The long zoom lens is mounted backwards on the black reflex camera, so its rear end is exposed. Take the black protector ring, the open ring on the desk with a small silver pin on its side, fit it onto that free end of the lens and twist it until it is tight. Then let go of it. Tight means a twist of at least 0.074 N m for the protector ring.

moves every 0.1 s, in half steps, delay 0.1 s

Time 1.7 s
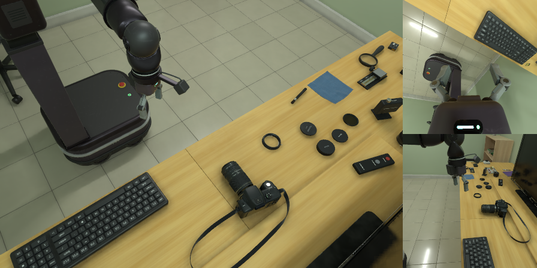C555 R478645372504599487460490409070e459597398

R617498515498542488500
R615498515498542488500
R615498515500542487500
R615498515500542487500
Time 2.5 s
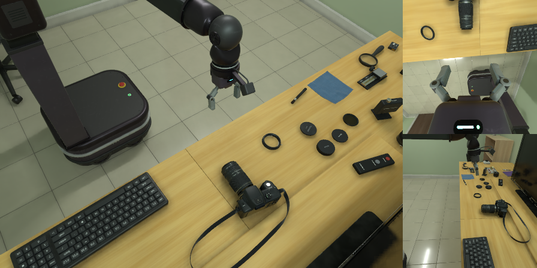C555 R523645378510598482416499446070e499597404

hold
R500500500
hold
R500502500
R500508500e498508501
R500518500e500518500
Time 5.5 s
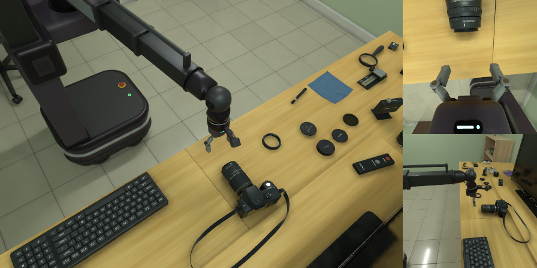C555 R524700378511598483415500447070e501652403

R500554500e500544500
R500548500e499544503
R500538500e497538503
R500524500e499526503
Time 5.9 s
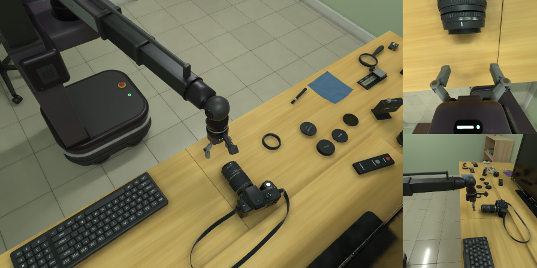C555 R524710378511598483415500447070e501662403

R501510502e499512503
hold
R500500500
hold
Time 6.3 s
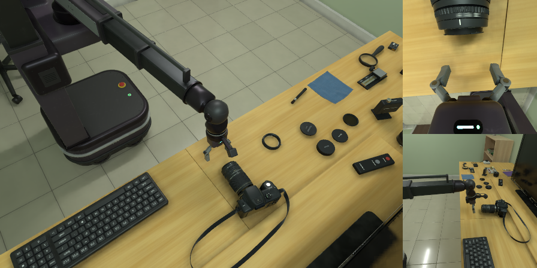C555 R524713378511598483415500447070e501666404

hold
hold
R509496484489500493500
R522488465476502487500
R531478449466502482500
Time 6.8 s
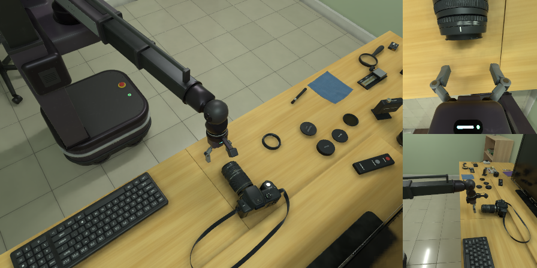C555 R526713376514596477415500447070e501666404

R539468442460502476500
R541460441457500473500
R539454448457498474500
R531458462466498480500
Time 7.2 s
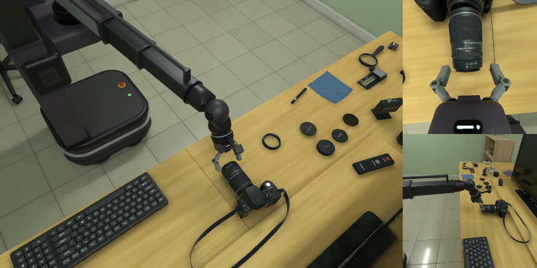C555 R534706364530582451415500448070e501666404

R523468475476498485500
R513482487489498491500
hold
R500498500497500499500
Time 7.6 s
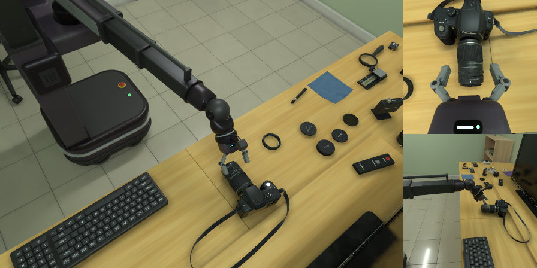C555 R538700359538571441415500447070e502666405

hold
hold
hold
R500510500e499510498
R500526500e499528498
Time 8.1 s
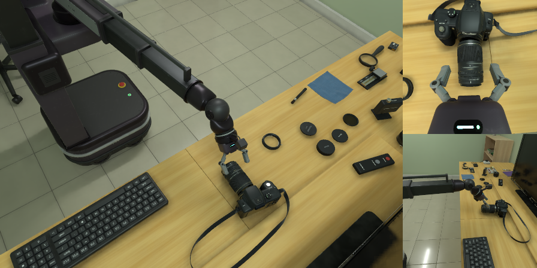C555 R538700359538571440415500447070e502666405

R500542500e499540498
R500550500e501544497
R500552500e501544497
R500544500e500544500
